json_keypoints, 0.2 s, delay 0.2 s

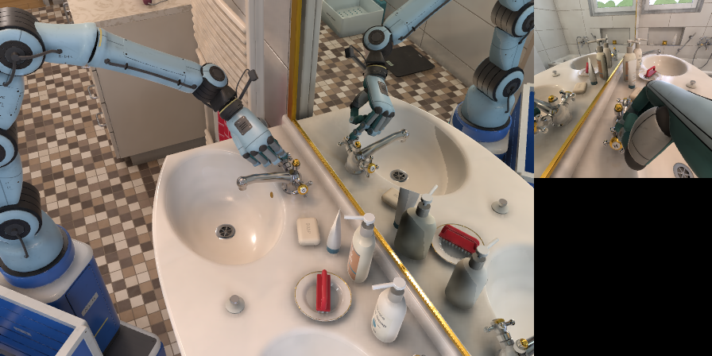R 610 -601 940, 32 -50 -81, -76 -64 9, 0, tips 25 52 96, 21 57 148, 7 52 88, -12 48 79, -26 46 71. Camera -301 -926 1822, 66 26 -71, 38 -93 0
{"arm": {"points": [571.1, -541.5, 1036.9, 617.4, -594.5, 939.2, 602.2, -607.4, 941.0], "thumb": [24.8, 52.2, 95.6], "index": [20.7, 56.5, 147.8], "middle": [6.9, 51.8, 88.1], "ring": [-11.6, 47.9, 78.8], "little": [-26.2, 46.0, 71.2]}}

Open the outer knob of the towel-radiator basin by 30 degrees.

{"arm": {"points": [575.9, -544.2, 1034.7, 622.2, -597.3, 937.0, 607.0, -610.1, 938.8], "thumb": [25.3, 52.7, 96.1], "index": [20.6, 57.4, 148.0], "middle": [6.9, 51.8, 88.0], "ring": [-11.6, 47.9, 78.9], "little": [-26.2, 46.0, 71.1]}}
